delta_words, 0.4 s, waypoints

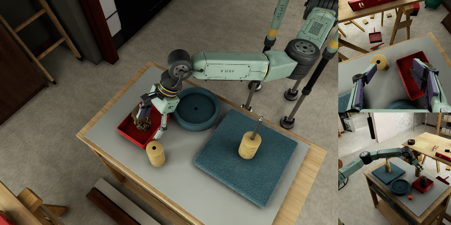R -122 743 421, -45 85 -29, -55 0 84, 86. Camera 922, -7 85 53, 100 8 0

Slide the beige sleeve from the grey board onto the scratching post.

R right 21 down 26 near 48 ccw 3 tipright 1 open 1
